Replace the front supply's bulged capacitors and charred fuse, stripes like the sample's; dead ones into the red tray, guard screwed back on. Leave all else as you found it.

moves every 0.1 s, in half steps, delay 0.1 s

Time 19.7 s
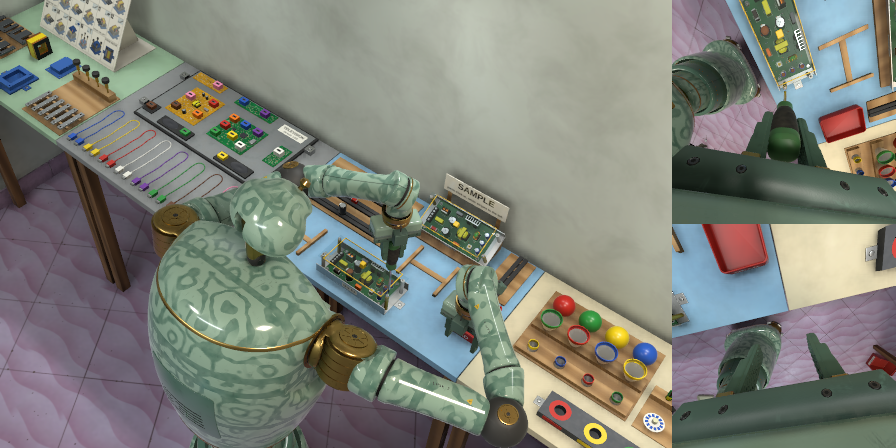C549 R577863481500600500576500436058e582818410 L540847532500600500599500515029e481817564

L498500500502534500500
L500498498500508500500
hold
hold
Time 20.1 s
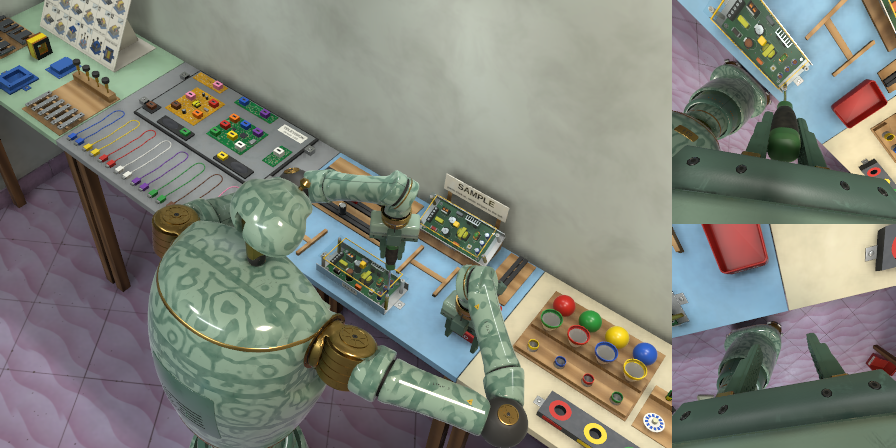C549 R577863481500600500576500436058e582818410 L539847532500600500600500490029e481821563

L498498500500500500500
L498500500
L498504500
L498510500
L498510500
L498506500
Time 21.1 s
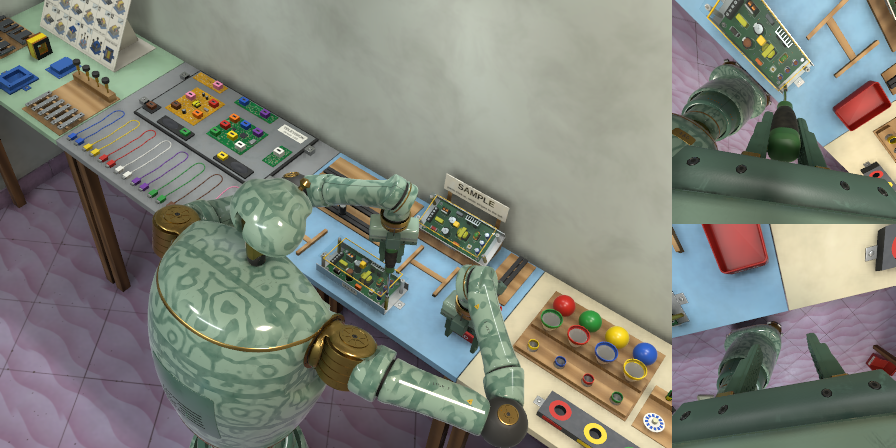C549 R577863481500600500576500436058e582818410 L539850533500600500600500491029e481825563

hold
L498504500
L498504500500492502500
L500504498498454502500
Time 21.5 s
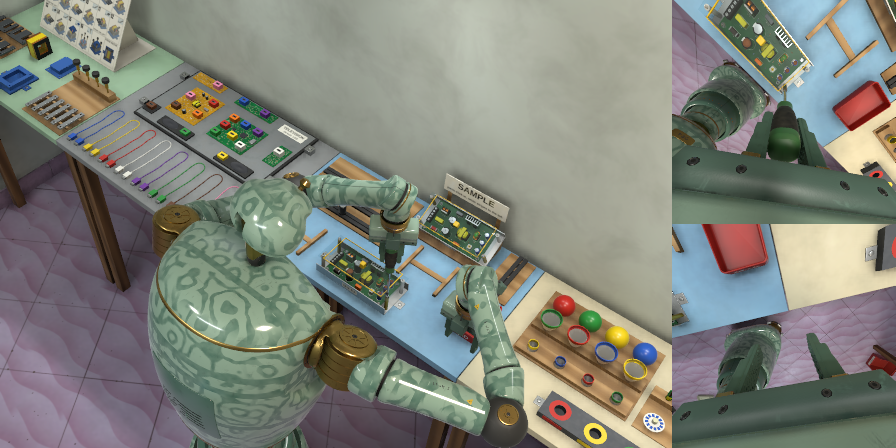C549 R577863481500600500576500436058e582818410 L539850532501600500600499491029e481825563

R500498500 L502504498498414502500e497482508
L502504498500398502500
L502504498500392502500
L502504500500392502500
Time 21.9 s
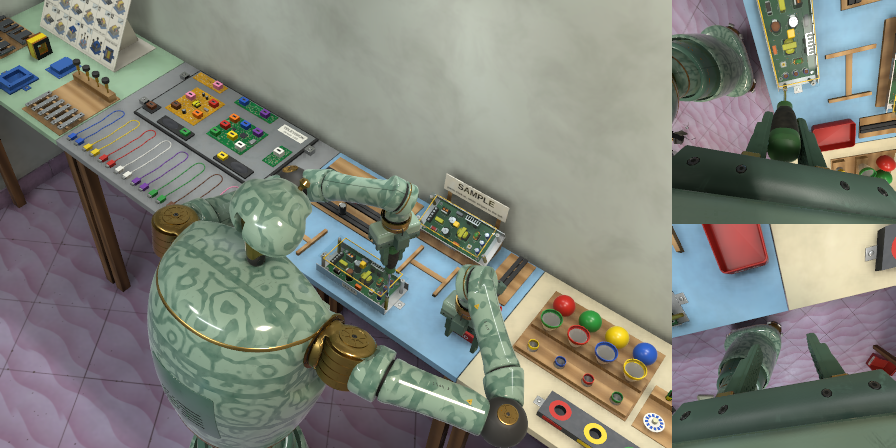C549 R577862481500600500576500436058e582818410 L540850532501600500586499551029e480821564

L502502502498392502500e497466508
L500502502500392502500
L500502500500392502500
L500502502500392502500
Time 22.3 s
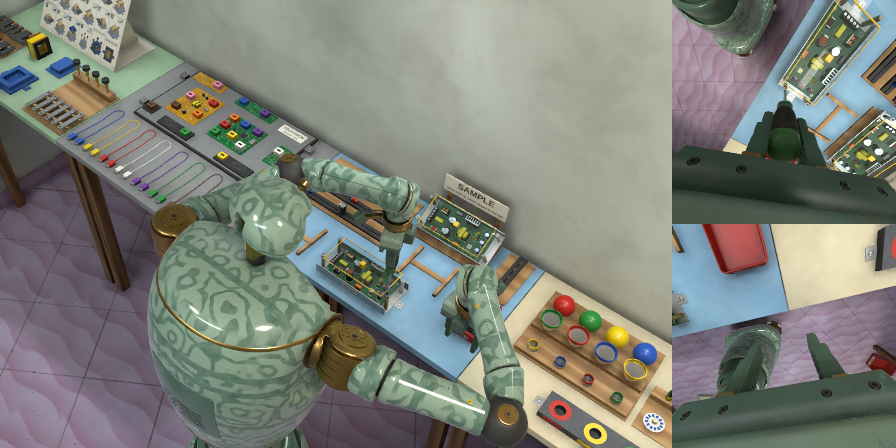C549 R577862481500600500576500436058e582818410 L540850532501600500521500598029e479813567

L500502502498394502500
L500502502498394502500
L500502502500402502500
L500502500500438502500
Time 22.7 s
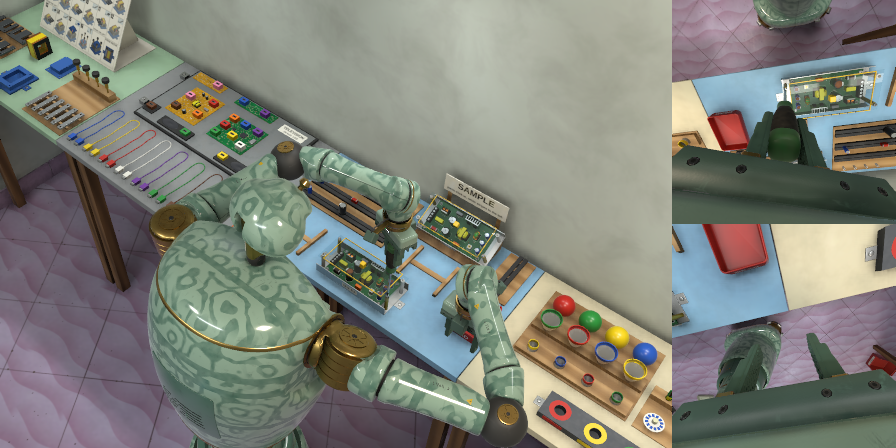C549 R577862481500600500576500436058e582818410 L541850533501600500443500582029e478803568

hold
hold
hold
L498502500498454500500
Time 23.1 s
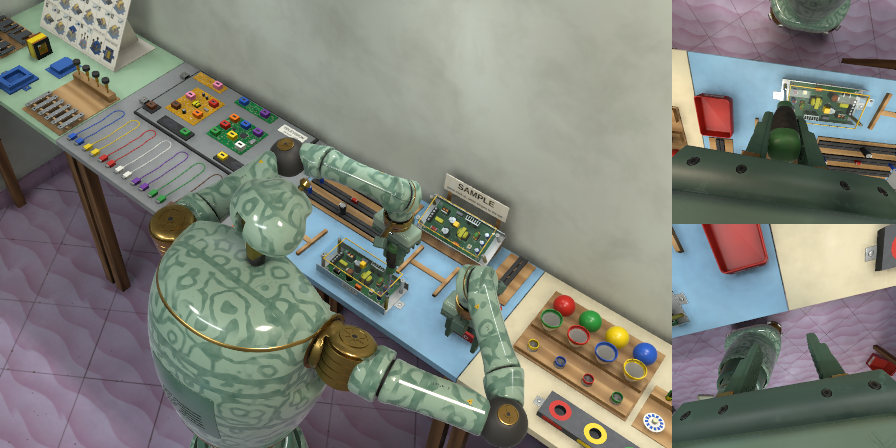C549 R577862481500600500576500436058e582818410 L541850533500600500429500571029e477800567

L496504502498406502500
L496504502498390502500
L496504500500390502500
L496504500500388502500
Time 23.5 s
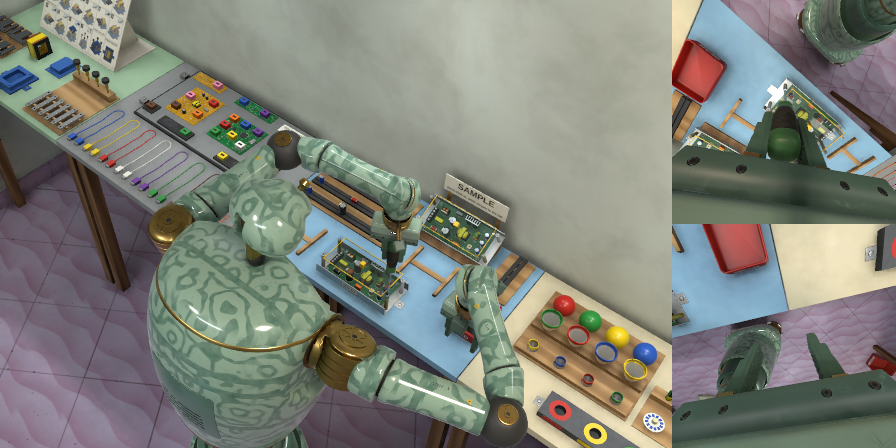C549 R577862481500600500576500436058e582818410 L540850534501600500401501512029e476794567

L494504500500390502500
L494504498500388502500
L494504498500390502500
L496504498500388502500
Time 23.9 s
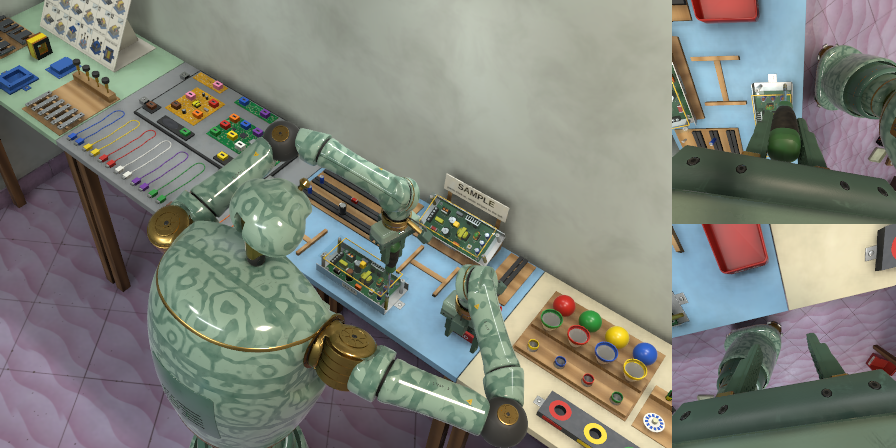C549 R577862481500600500576500436058e582818410 L540850534501600500426500433029e475785564

L496504496500388502500
L496504496500388502500e499480486
L496504496500388502500e500496496
L496504496500390500500e500500500
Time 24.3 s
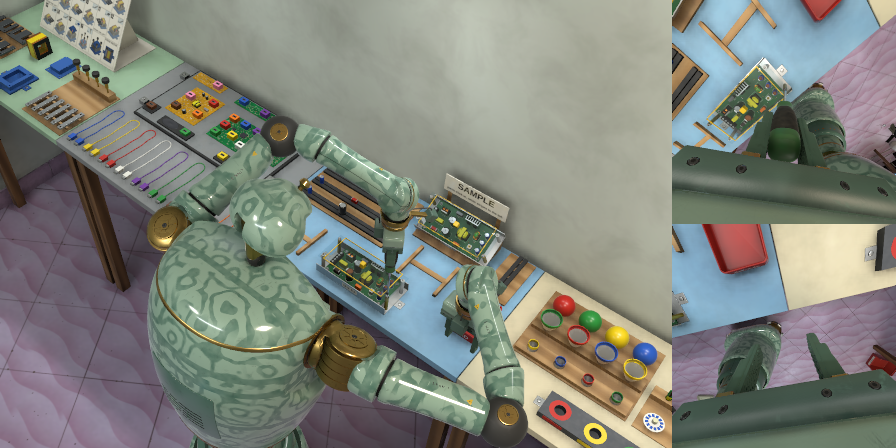C549 R577862481500600500576500436058e582818410 L539850533500600500502500400029e474778560

L496504494500388500500e502502500
L498504494498388502500e504502498
L500504494498390502500e502502498
L500504494498390502500e504504498
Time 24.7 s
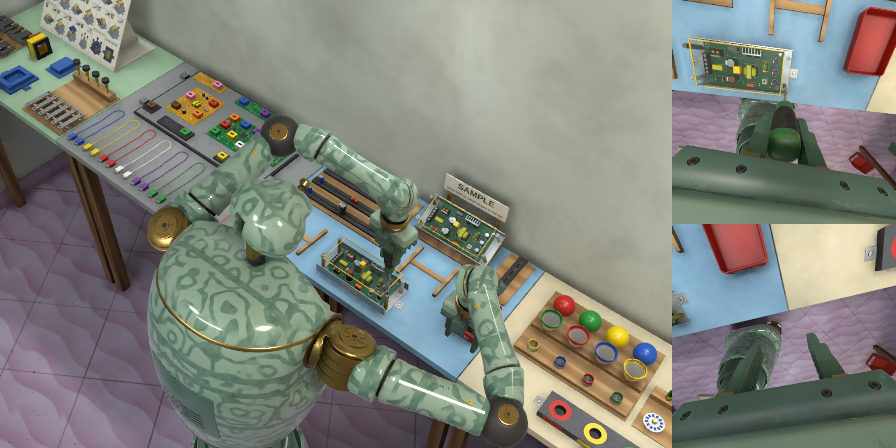C549 R577862481500600500576500436058e582818410 L539850532501600500576500435029e474777560

L500504494498396502500e506508500
L500504496498436502500
hold
L498504496500498500500
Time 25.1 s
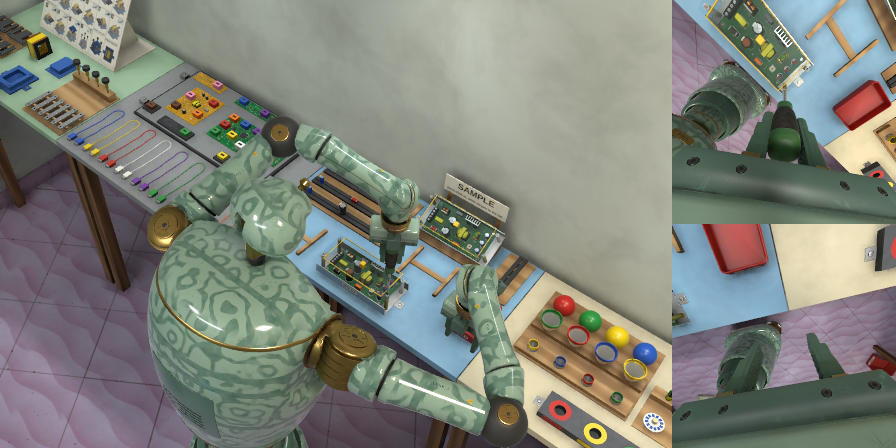C549 R577862481500600500576500436058e582818410 L539850532500600500600500491029e475777560

hold
hold
L498496498
L498488498498510502500
L498484498498552502500
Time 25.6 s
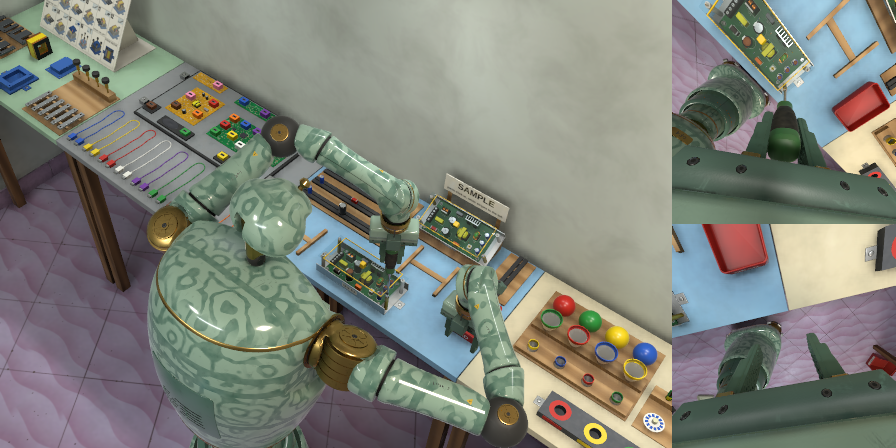C549 R577862481500600500576500436058e582818410 L539850532501600501600499491029e474777559

L496490500500596500500
L496496502500614498500
L498498504500616500500
L498498504502616500500
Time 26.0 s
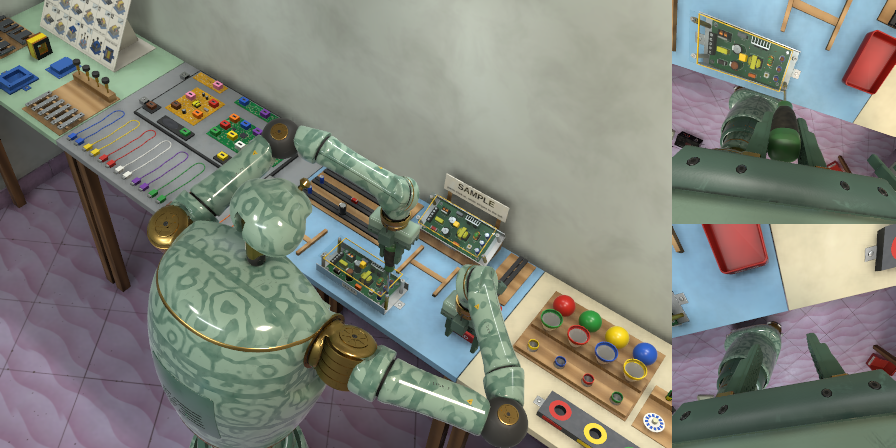C549 R577862481500600500576500436058e582818410 L539848532500600500577500436029e474783564

L498498502500618500500
L500498502500618500500
L502500504500618498500
L502500502500616498500
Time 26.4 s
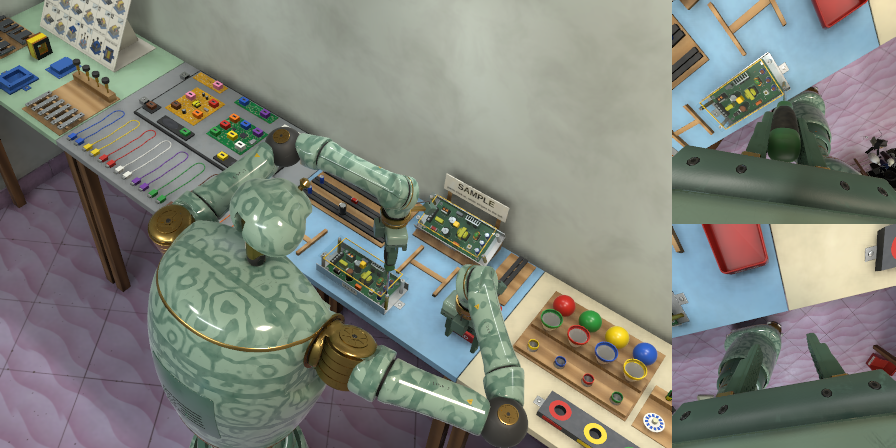C549 R577862481500600500576500436058e582818410 L539848533500600500498500400029e476793568

L500498500502616500500
L502498500502616500500e508548499
L502500500500616500500
L504500502500616500500
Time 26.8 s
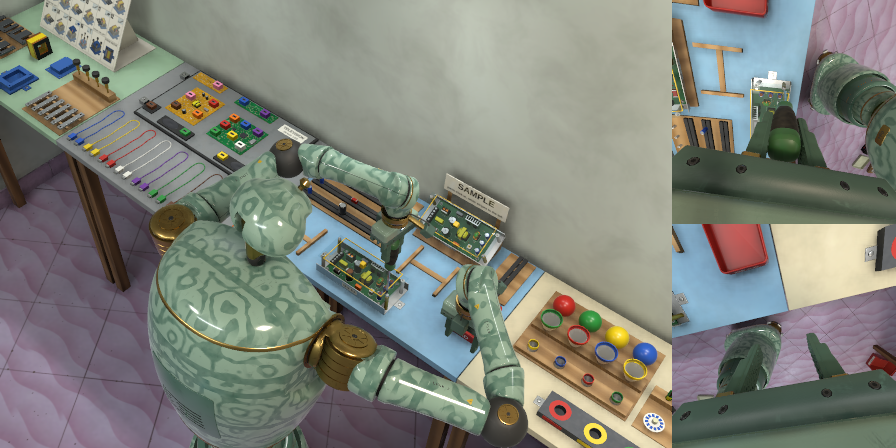C549 R577862481500600500576500436058e582818410 L539848533500600500420500439029e477804568

L504498500500616498500
L502498498500616498500
L502498498502616498500e507526491
L502498498502616500500e504508494
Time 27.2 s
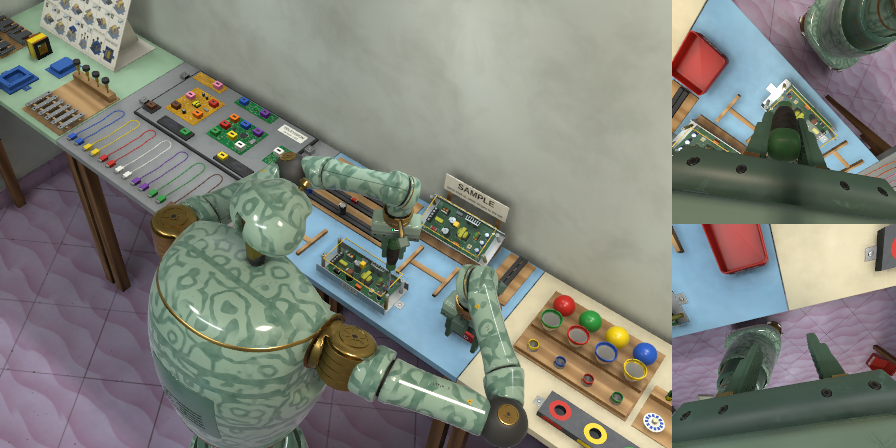C549 R577862481500600500576500436058e582818410 L540848534500600499403500524029e479813567

L500498496500618500500e502502496
L500498494500616498500e500500500
L500500496500616498500e502496500
L498498498500618500500e500498500
